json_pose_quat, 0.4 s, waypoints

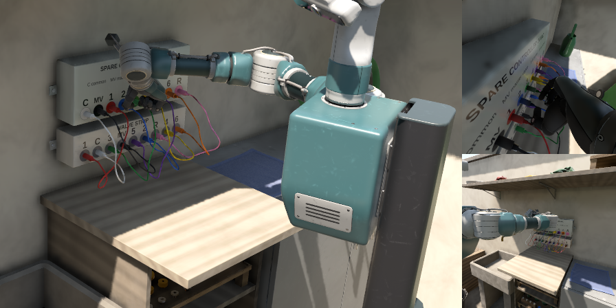R 654 -316 224, 46 -15 -88, -29 -96 1, 8, tips 18 31 107, 18 64 108, 6 44 74, -10 40 66, -22 39 60. Base. Camera -255 1251 864, 35 -86 -38, -91 -41 9
{"arm": {"position": [0.654, -0.316, 0.224], "rotation": [0.040, 0.959, -0.139, 0.244], "gripper": 0.008, "thumb": [0.018, 0.031, 0.107], "index": [0.018, 0.064, 0.108], "middle": [0.006, 0.044, 0.074], "ring": [-0.010, 0.040, 0.066], "little": [-0.022, 0.039, 0.060]}, "base": [0.000, 0.000, 0.000]}

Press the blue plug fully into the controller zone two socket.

{"arm": {"position": [0.662, -0.317, 0.216], "rotation": [0.039, 0.958, -0.135, 0.249], "gripper": 0.009, "thumb": [0.018, 0.030, 0.107], "middle": [0.006, 0.044, 0.075], "ring": [-0.011, 0.040, 0.066], "little": [-0.021, 0.039, 0.060]}}
